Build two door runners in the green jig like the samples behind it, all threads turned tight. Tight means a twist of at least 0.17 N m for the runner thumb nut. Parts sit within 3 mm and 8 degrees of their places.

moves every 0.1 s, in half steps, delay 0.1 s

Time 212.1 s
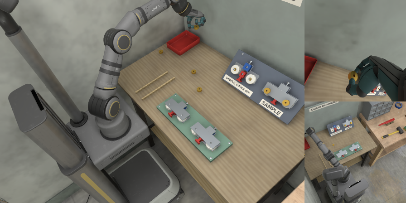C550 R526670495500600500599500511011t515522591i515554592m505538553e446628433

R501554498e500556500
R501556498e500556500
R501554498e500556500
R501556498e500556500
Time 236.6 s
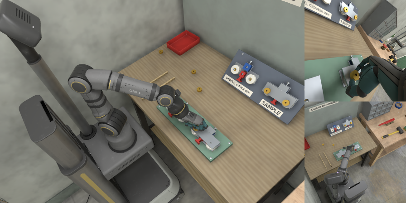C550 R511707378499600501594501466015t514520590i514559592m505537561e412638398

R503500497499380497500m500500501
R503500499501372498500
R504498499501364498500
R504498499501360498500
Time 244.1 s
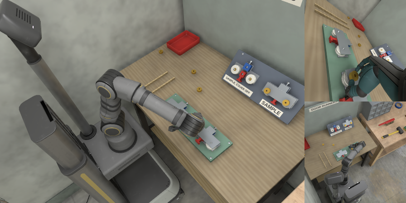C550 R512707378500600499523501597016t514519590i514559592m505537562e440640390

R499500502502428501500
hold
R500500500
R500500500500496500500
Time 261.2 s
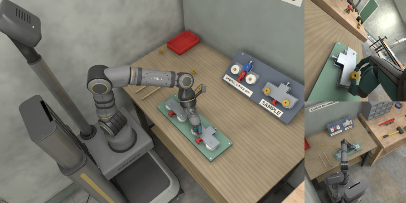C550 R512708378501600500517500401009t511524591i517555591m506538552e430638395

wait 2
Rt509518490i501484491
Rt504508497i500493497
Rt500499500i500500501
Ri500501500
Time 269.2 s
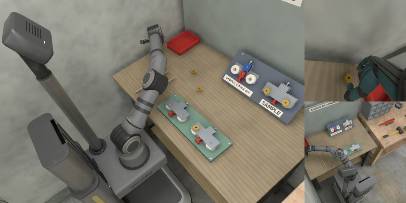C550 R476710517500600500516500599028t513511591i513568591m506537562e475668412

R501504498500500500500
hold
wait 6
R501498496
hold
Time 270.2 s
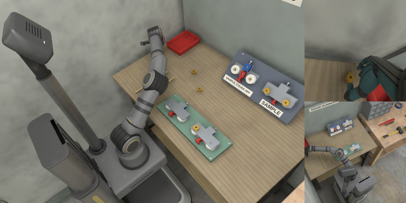C550 R476712517500600500516500599028t513511591i513568591m506537562e475668412

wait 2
Rt500503500i500497500
R503502499t500504500
R503508499t501512497i502489497m500500498
R503512499t500503499i500497499m499500500
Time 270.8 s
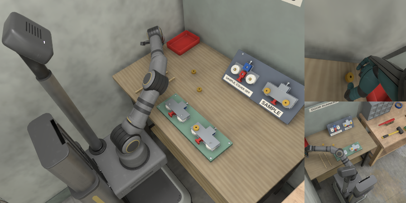C550 R476712517500600500516500599025t513513591i513566591m506537562e476668412

R501514498t501509498i502491498m500500499e509508499
R501514498t500495501i499505502m500500502
R501514498
R503512499m500500501
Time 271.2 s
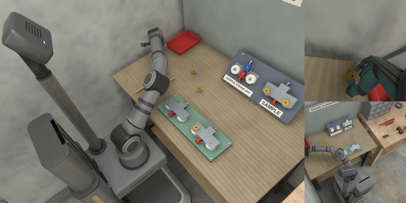C550 R476714517500600500516500599014t514520589i515558590m505537561e477669412

R503512499
R503508499
hold
hold
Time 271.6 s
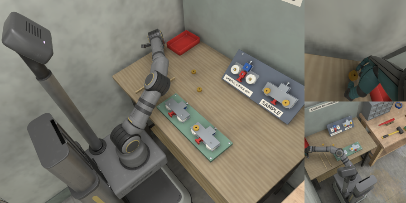C550 R477716517500600500516500599023t514514590i513565592m505537562e477670412

hold
Rt500502500i500497500
Rt500504500i500495500
hold
Rt500503500i500495500
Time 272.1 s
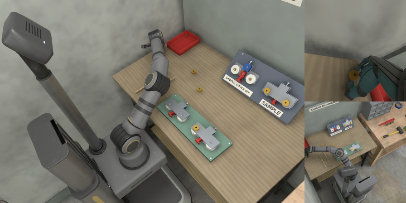C550 R477716517500600500516500599019t514517590i514561592m505537562e477670412

Ri500495500
Ri501495500
Rt501503500i501495500
Rt501504500i501495500
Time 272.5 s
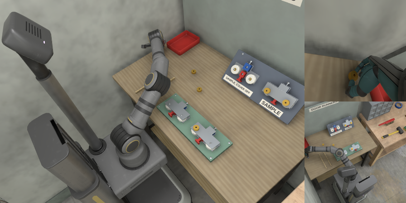C550 R477716517500600500516500599014t514519590i514556592m505537562e477670412

Rt501503500i500499500
Rt500501499i500498498
R501500498t500504498i501495497m500500497
Rt500507497i501492496
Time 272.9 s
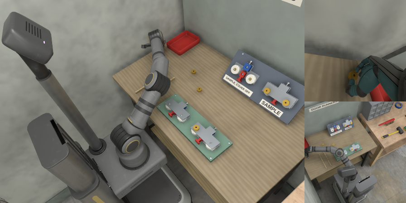C550 R477716517500600500516500599012t514521590i515554591m505537562e477670412

Rt500506498i501493497m500500497
Rt500507498i501491497m500500497
hold
Rm500500497
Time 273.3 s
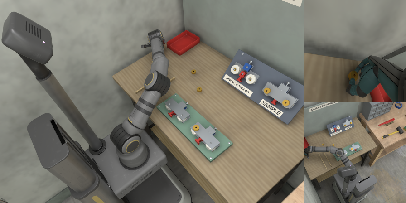C550 R477716517500600500516500599010t514522590i515554592m505537558e477670412

hold
hold
Rt501506497m500500498
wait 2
R501488498m500501498
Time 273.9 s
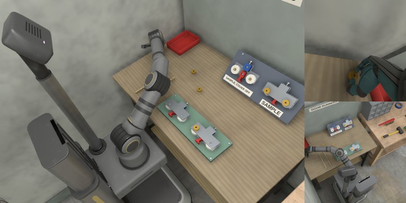C550 R477716517500600500516500599010t514523591i514554592m505537554e477670412

R501472498
R501444498
R502422494
R508410479
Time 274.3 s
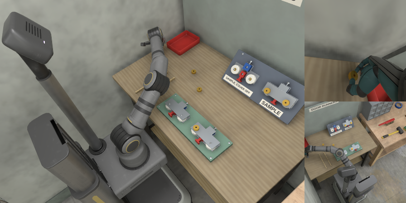C550 R477711516500600500516500599011t514523591i514554592m505538553e477669412

R516414457
R529434421e525456426
R541458387
R551480361500498500500
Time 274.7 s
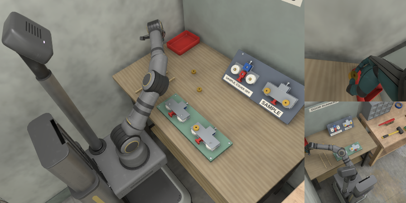C550 R480698509500600500516500599011t514523591i514554592m505538553e476663406

R554492345
R557498338e520468341
R556500335e513484343
R556502335497498501500
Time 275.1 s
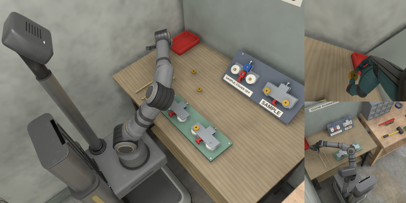C550 R488697484500600501515499599011t514523591i514554592m505538553e482655382

R554500334
R554500334
R554498334499498502500e491544354
R554498334e485558360
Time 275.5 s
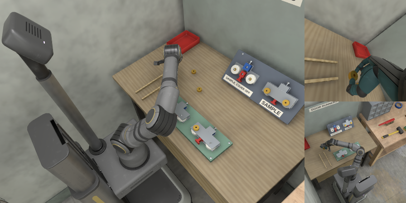C550 R497697457500600500515500599011t514523591i514554592m505538553e482656357

R554498334e477566370
R554500334
R552500334498498499500
R552500334
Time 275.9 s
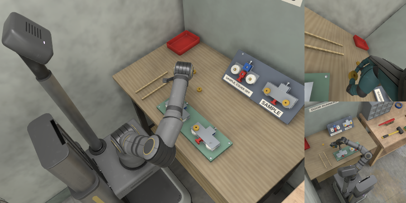C550 R506697430500600501514499599011t514523591i514554592m505538553e478666335

R550498333
R550498333
R550500333499498502500e453560442
R551500331e460558453
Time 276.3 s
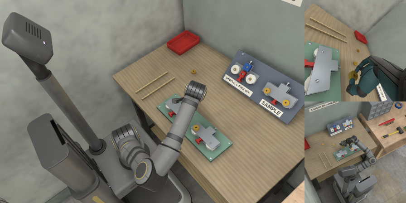C550 R514697403500600500513500599011t514523591i514554592m505538553e470677320

R548502332
R546502340
R541504353
R534514385498498499500
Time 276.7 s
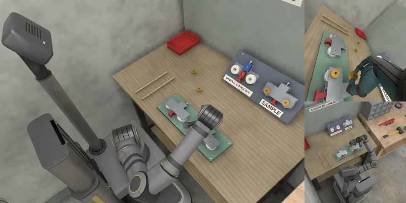C550 R522697376500600501512499599011t514523591i514554592m505538553e463685313

R524528417
R515536454
R507536481
R504526495
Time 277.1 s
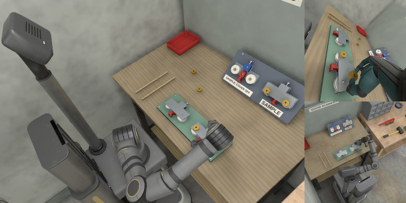C550 R526701362500600501511499599011t514523591i514554592m505538553e461689311

hold
hold
hold
hold
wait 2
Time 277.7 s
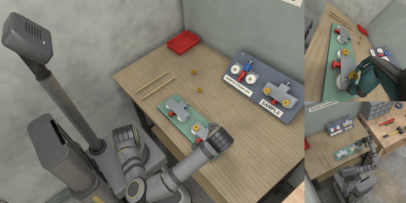C550 R526704362500600500511500599011t514523591i514554592m505538553e460690310

hold
hold
R501500503
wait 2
R500500500e504510499
R497502497499500502500e503510499
R494504493e499508497
R493506491497500501500e492500497
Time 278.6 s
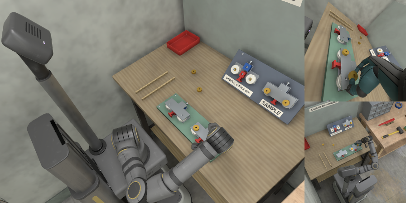C550 R526704362500600500511500599011t514523591i514554592m505538553e460691310

R496508494
R499510497
R500510500
R499510502
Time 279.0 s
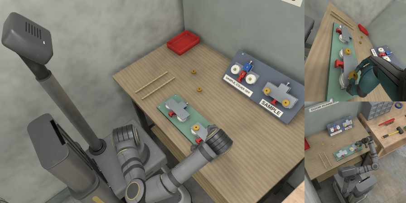C550 R525705361500600499512501599011t514523591i514554592m505538553e459692310

R499510502
R501508503
hold
R501500503
hold
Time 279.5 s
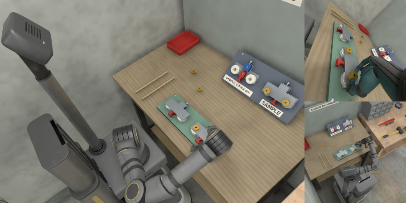C550 R525706361500600499512501599011t514522591i514554592m505538553e459692309

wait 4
R501500503500528500500
R502500501500558500500
R500500500500592500500
R501500498500614500500e400454493
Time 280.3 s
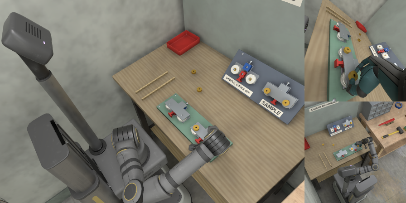C550 R525706361499600499524501597010t513523591i515554592m505538553e456691309

R499500497500626500500
R499500497500632500500
R498502499500634500500e412394542
R498502499500634500500e448410543
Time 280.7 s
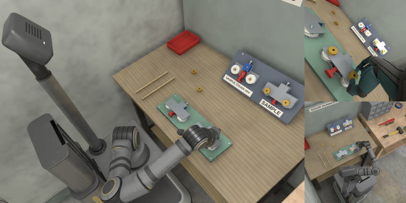C550 R525706360498600499579502561010t513523591i515554592m505538553e439681309

R496502499501634498500e487428540
R496502499501634498500e515426546
R497502501499636497500
R497502501499636497500
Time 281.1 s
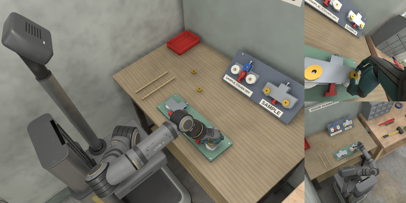C550 R524707360498600501599502489010t513523590i514554592m505538553e434667316

R497502501498636499500
R497502501498636499500
R497502503497636501500e558410657
R497504503497632501500
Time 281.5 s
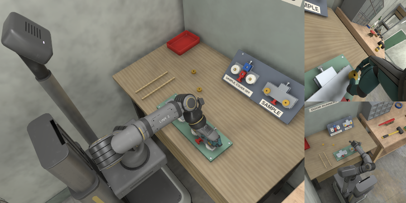C550 R524707360499600502564502423010t514523590i514554592m505538553e442649333

R497502503498616499500
R499498504497592497500
R499496502499558497500
R499498502499530497500
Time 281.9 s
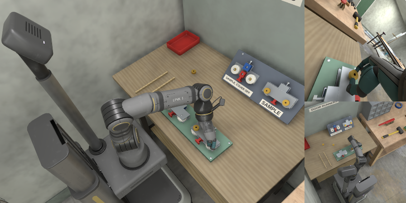C550 R523707360500600502502502400010t514523590i515554592m505538553e450640358

hold
hold
hold
hold
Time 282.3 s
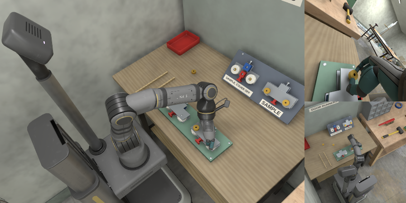C550 R523707360501600501489501401010t514523590i515554592m505538553e452639361

hold
R502498501499498502500t500503499i501495498
R502498501499494502500t499500500i500499500
R504498501499484502500t500499500i500501500e479492533
R501500503499472502500t500498500i500502500e453486604
R502502501499464502500t500497500i500502500
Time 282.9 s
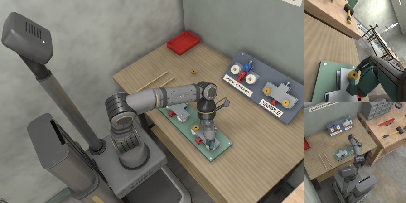C550 R523707360500600501492501400011t514522591i514555592m505538553e451639361

R504500501498462499500t500497500i500502499
R506498500498462499500
R504498499501448498500t500499500i500502500
R504498499500416500500t500501500
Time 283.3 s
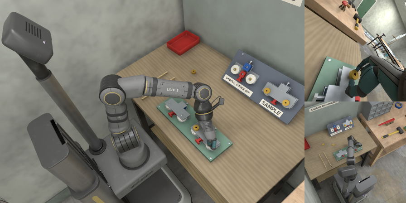C550 R523707361499600500512500401016t514519591i514558592m505538553e443638382

R503498499501384498500t500501500
R502496501501364498500m500499504
R501496498501358498500m500500505
R503496497499362497500m500500505
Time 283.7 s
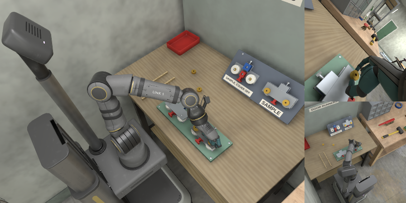C550 R524707361499600501564501423016t514520591i514559592m505537553e430640388

R503498497499366497500i500499499m500500505
R503500497499368497500m500499504
R501502496498368499500
R503502497498362499500m500500502
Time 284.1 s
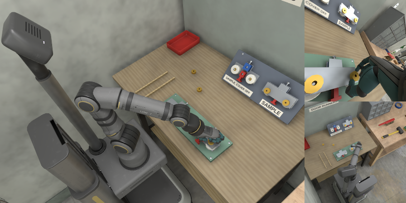C550 R524706361499600501599501490015t514520591i514559591m505537560e424639375

R503500497499358497500
R504498499501354496500
R504498499501352496500
R504498499501352496500
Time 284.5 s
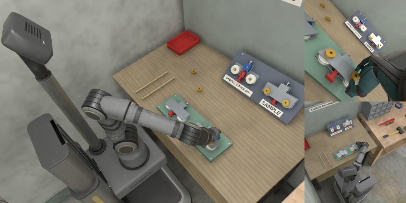C550 R524707361498600500577501564015t514520591i514559591m505537562e435637366

R502500501501352498500e641526511
R499500502502372501500
R499500502502398501500
R500500500502434501500
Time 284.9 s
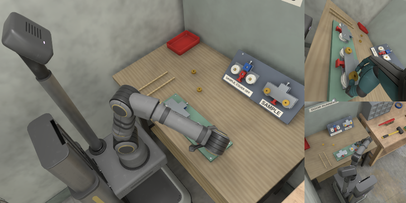C550 R524707361500600499506501600015t514520591i514559591m505537562e458640368

R500500500
hold
hold
hold
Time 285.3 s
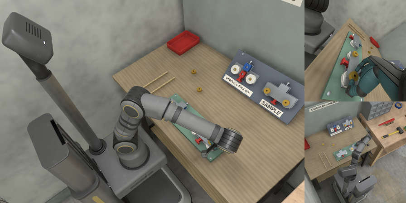C550 R524707361500600500477500597015t514520591i514559591m505537562e464643368

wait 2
Rt500504500i500496500
Rt500505500
R502500501500508500500t500501500i500496500
R502500501500522500500t501506498i501495498
R502502501500550500500t502515493i503487493m500500497
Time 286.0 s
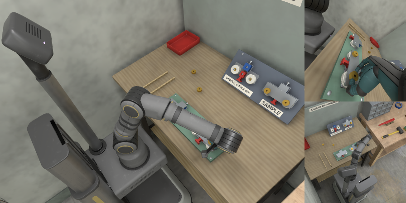C550 R524707361500600500478500598012t514522591i514556591m505537562e464643368

R500502500500576500500t502518492i503486492
R500502500500602500500t501512495i501489495
R500504500500620500500m500500497
R500504500502630501500t502515493i502487493
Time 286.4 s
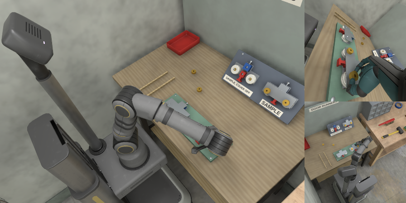C550 R524707361500600500514500599011t514523590i515555591m505537559e456640368

R500504500502632501500t502517492i503485492m500500497
R500504500502632501500t503519490i504483490m500500497
R500504500500632500500t503521489i504481488
R500504500500632500500t503522488i504480487m500500498
